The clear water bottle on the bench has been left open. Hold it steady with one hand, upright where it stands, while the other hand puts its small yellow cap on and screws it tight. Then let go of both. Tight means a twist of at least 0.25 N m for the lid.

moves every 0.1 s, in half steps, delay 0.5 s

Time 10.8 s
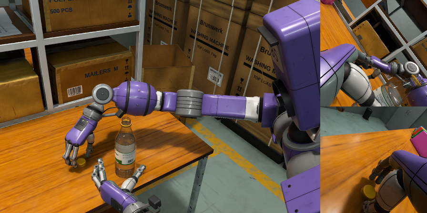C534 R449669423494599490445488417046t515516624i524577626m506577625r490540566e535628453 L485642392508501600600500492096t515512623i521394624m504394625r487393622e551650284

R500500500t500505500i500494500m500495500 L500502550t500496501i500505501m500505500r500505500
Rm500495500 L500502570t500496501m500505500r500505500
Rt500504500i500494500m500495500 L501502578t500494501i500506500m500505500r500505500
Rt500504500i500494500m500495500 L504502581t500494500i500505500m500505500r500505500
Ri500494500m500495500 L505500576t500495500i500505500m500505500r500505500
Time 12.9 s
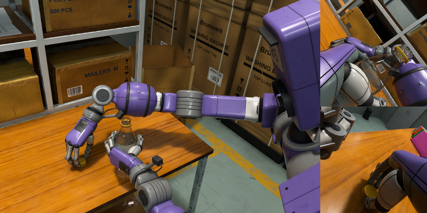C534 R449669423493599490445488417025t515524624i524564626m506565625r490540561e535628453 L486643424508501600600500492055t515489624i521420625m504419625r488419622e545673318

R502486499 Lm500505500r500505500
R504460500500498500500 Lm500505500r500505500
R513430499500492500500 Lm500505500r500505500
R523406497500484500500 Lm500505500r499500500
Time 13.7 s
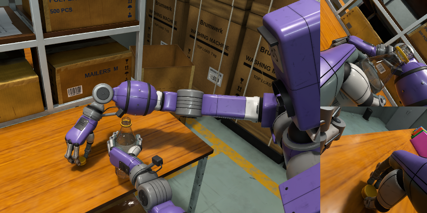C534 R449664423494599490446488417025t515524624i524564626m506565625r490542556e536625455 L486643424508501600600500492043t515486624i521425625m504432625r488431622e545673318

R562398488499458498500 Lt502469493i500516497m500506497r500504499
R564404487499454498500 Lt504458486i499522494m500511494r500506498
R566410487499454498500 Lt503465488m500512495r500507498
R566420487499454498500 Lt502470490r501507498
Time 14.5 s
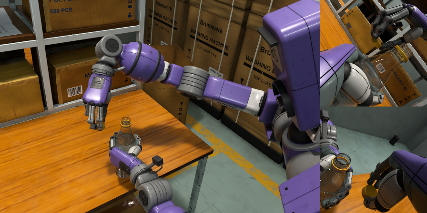C534 R468625420498599488486488402025t515525624i524564626m506565625r490542556e536607456 L486643424508501600600500492026t516475622i521430624m504439624r487432621e545673318

R522514495499484498500e503514516
R511514500 Lt501472491
hold
hold
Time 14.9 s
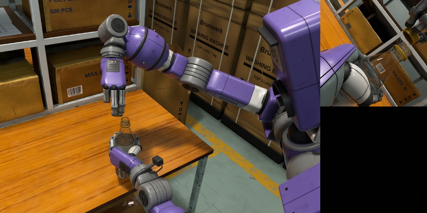C534 R480611418501599488515488402025t515525624i524564626m506565625r490542556e537599454 L486642424508500600600500492023t516473622i520431623m504440624r488433621e545673318

hold
R497500499500516500500
R497500499500534500500
R498500501500550500500
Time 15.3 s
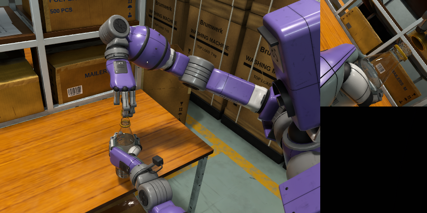C534 R485612417503599488527488404025t515525624i524564626m506565625r490542556e537600456 L486642424508501600600500492023t516473622i520431623m504440624r488433621e545673318

R498500501500556500500 Lt500473491r500506498
R497500499498558501500e528522564
R497500499498558501500
R498500501497550499500
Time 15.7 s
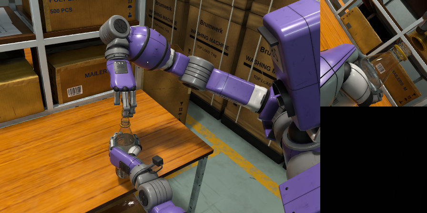C534 R485612417502599488520488403025t515525624i524564626m506565625r490542556e538602461 L486642424508500600600500492023t516473622i520431623m504440624r488433621e545673318

R500500500497538499500
R499502498500520500500
R499500498500506500500
hold
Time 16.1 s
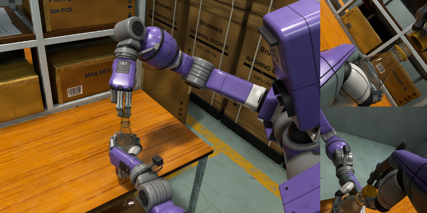C534 R485612417497599489481488403025t515525624i524564626m506565625r490542556e543607474 L486642424508501600600500492023t516474622i520431623m504440624r487433620e545673318

R498500501
R500502500
R500508500506500499500
R501512497513500499500
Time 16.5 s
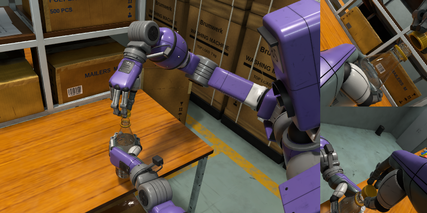C534 R485612417495599489459488410025t515525624i524564626m506565625r490542556e546608477 L486642424508501600600500492023t516474622i520431623m504440624r487433620e545673318

R501516497511500500500
R499516498506500499500
R498516501 Lt500473492i501517496r501506498
R500516500
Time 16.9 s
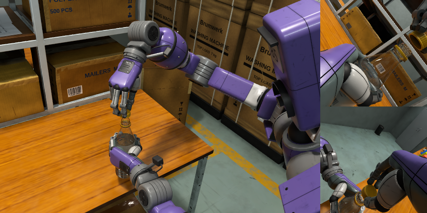C534 R484612417495599489459488410025t515525624i524564626m506565625r490542556e546608477 L486642424508501600600500492023t516474622i520431623m504440624r487433620e545673318

R500514500 L499502498502500499500
R500510500
L500500500
R498504501
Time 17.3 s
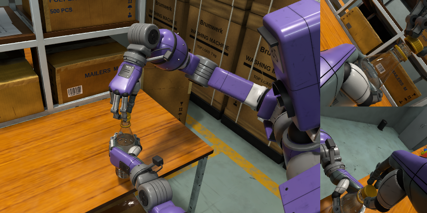C534 R485615417495600495459494409025t515525624i524564626m506565625r490542556e545608477 L486642424508501600600500492023t516474622i520431623m504440624r487433620e545673318

R498504501
hold
R498504501500504500500
R498504501500526500500e512492517
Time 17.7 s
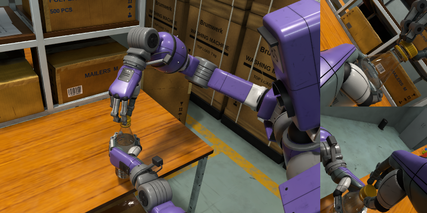C534 R485618416496600496459494409025t516525624i524564626m506564625r490542556e545609477 L486643424508500600600500492023t516474622i522431623m504440624r488434620e546673318

R498504501502550499500
R499504503502578499500
R498504501500598500500
R498504501498608501500
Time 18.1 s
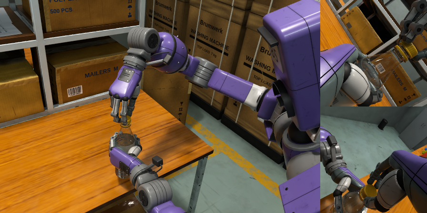C534 R485618416496600495459494409025t516525624i524564626m506564625r490542556e545609477 L486642424508500600600500492023t515474622i522431623m504440624r488433620e546673318

R498504501500608500500
R498504501500610500500
R498504501501612502500e471454438
R498504501501614502500e477432427
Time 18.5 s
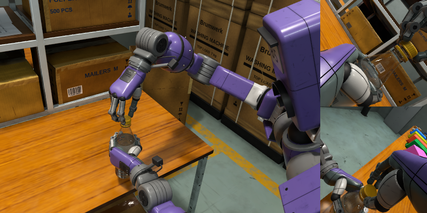C534 R485618417495600498426495433025t516525624i524564626m506564625r490542556e549605482 L486642424508500600600500492023t515474622i522431623m504440624r488433620e545673318

R498504501502610499500e488410416
R500504500502612499500e497402401
R499504503502612499500e497416388
R499504503503610501500e496446384
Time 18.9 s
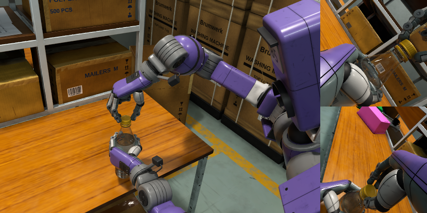C534 R485618417495600501400495493025t515524624i524564626m506564625r490542556e548600478 L486642424508500600600500492023t515474622i522431623m504440624r488433620e545673318

R499504503503610501500e493466379
R500504500502594499500e499478387
R500502500502574499500e505484400
R500502500501542502500
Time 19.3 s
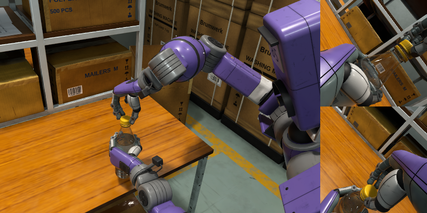C534 R485618417498600504425496566025t514524624i524564625m506564625r490542556e545583462 L486642424508500600600500492023t515474622i522431623m504440624r488433620e546673318

R498502501501516502500
R499502503500504500500e501498493
hold
Rt504513497m500498499r500501500
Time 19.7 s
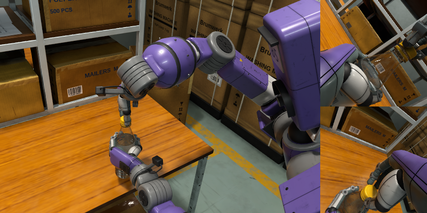C534 R485618417502600505489495599025t514524624i524563625m506564625r490542556e544575438 L486642424508500600600500492023t515474622i522431623m504440624r488433620e546673318

Rt503510498i499496499m500498500
Rt501503500i500499500m500499500
R498502501t500499500i500501500m500501500r500499500
Rt500499500i500501500
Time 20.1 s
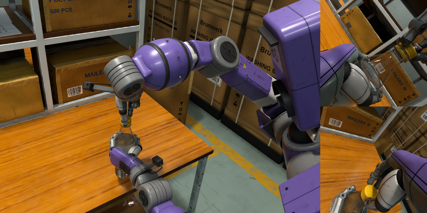C534 R485618418502600505508495600025t514524624i524563625m506564625r490542556e544574431 L486642424508500600600500492023t515474622i522431623m504440624r488433620e546673318

Rt500499500i500502500m500502500 Lt501474492i499517495m501510495r500507498
Rt500498500i500503500m500503500
Rt500495500i500507500m500507500r500500502
Rt501494500i500509500m500508501r500499505
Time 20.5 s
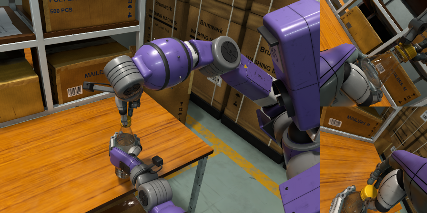C534 R485618417502600505508495600026t514524624i524564626m506564625r490543556e545574431 L486642424508500600600500492023t515474622i522432623m504440624r488433620e546673318

Rt501497500r500499507
Rt501501500m500503500
R500500500500496500500r500499505
R500502500500476500500e501496528
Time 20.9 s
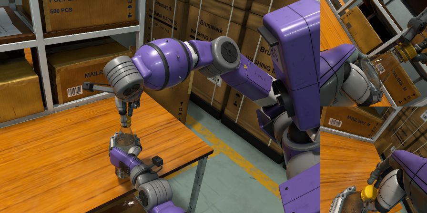C534 R485618417503600505508495600031t514521625i524566626m506566625r490542556e545574430 L486642424508500600600500492022t515474622i521432623m504441623r488434620e546673318

R500502500501452497500t500501500i499500500r500500502
R500502500501424497500e514484579
R500500500499404498500
R500500500499394498500
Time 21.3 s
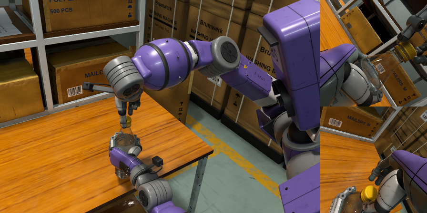C534 R485618418503600505508495600043t515517625i524575626m506574625r490541563e545574431 L486642424508500600600500492022t515474622i521433623m504441623r488434620e546673318

R500500500499394498500
R499502498498394496500e515542615
R500502500498396496500
R497502503498396496500
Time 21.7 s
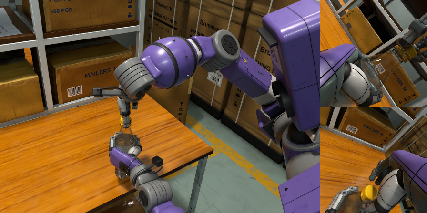C534 R485619418502600507477494597042t515518625i524575626m506574625r490540566e546572440 L486642424508500600600500492022t515474622i521433623m504441623r488434620e546673318

R501500502497394497500
R500504500496392495500 Lt502473493i499515497m501509497r500507498
R498504501496392495500e509556551
R498504501497396493500
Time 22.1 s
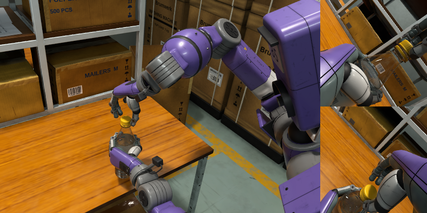C534 R485619417499600507411496546041t515518625i523575626m506574625r490540566e552576468 L486642424508500600600500492022t515474622i521433623m504441623r488434620e546673318

R500502500497398493500
R500504500496412495500
R500502500496428495500
R499502498497458497500
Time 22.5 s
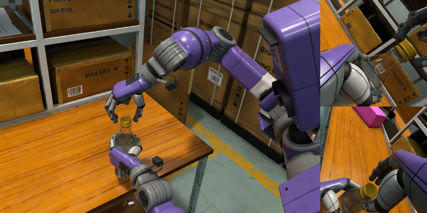C534 R485619417497600504404498472041t515518625i523575626m506574625r490540566e555587482 L486642424508500600600500492023t515474622i521432623m505441623r487434620e546673318

hold
hold
R501500502
hold
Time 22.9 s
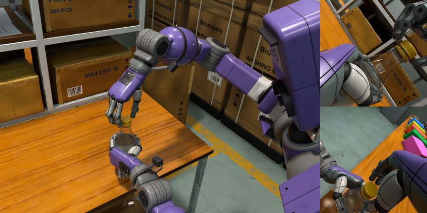C534 R485619417499600501437500422041t515519625i523575626m506575625r490540566e552595482 L486642424508500600600500492024t515475622i521432623m505441624r487434620e546673318

hold
Rt500506500i500494500m500495500
hold
Rt500505500i500494500m500495500
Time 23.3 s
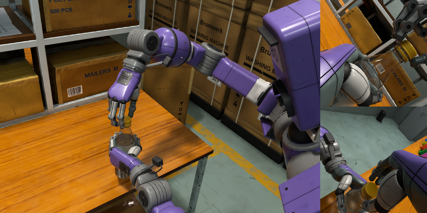C534 R485620417500600499452499412041t515519625i523575626m506575625r490540566e550597480 L486642424508500600600500492024t515475622i521432623m505441624r487434620e546673318

Rt500505500i500494500m500495500
Rt500505500i500494500m500495500
Rt500500499i500499499m500495500
Rt500500499i500500499m500495500
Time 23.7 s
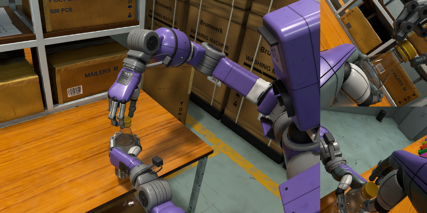C534 R485620417500600499452499412039t515520625i523573626m506573625r490540566e550597480 L486642424508500600600500492024t515475622i521432623m505441624r487434620e546673318

Rt501510498i499493499m500497499
Rt502526493i498485497m500492496r500500498
Rt503532489i498483495m500488494r500500497
R500500500502512499500i498483494r500500497 L500502500
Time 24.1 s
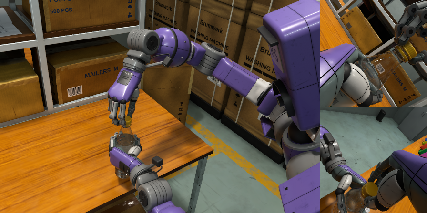C534 R485620417500600499452499412027t515525625i524567626m506567625r490540566e550597480 L486642424508500600600500492024t515475622i521432623m505441624r487434620e546673318

R500500500502532499500i498482494r500500497e516484513
R500500500500560500500m499488495r500500497 L500504500
R502500499500582500500t506529490 L500506500t503472492i499517495r501508497
R500500500500596500500t507531488i496482494m499487494r500501497e525448502
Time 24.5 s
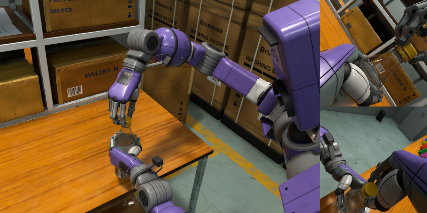C534 R485620417500600499452499412024t515526624i524566626m506565625r490540565e550597480 L486642424508500600600500492024t515475622i521432623m505441624r487434620e546673318

R500500500500602500500t508535486i496480493m499485493
R500500500500600500500t508538483i496478492m499484492r500501497
R499500498500602500500t508540481i496477491m500483492
R499500498500600500500r500501498e483450435
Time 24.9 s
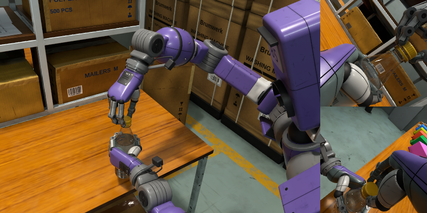C534 R485620417500600500434500425022t513528624i525566626m507564625r490540561e552594482 L486643424508500600600500492024t516475622i521432623m505441624r487434620e546673318

R499500498503602501500m500484493
R499500498503594501500
R497500499500584500500 Lt501473492i500516496
R498500501500576500500e478486429
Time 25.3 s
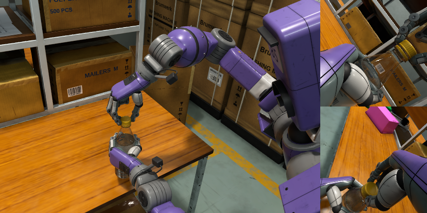C534 R485620417501600500401501485022t514528624i524566626m505563624r490541558e555584480 L486643424508500600600501492023t516475622i521433623m505441624r488434620e546673318

R500500500502574499500
R499500498502574499500t514540481m499482491r500501500
R499502498499574498500
R500500500499572498500t519540481i497480492m498480490
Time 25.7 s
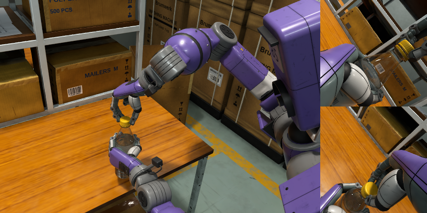C534 R485620417500600500418500557022t512528624i523566626m507564625r490542556e550575463 L486643424508499600600501492023t517474622i521432623m505441624r488434620e545673317

R500500500502572499500e486506428
R500500500502556499500t523540481e496494436
R501498497500530500500t525539481
Lt500476493
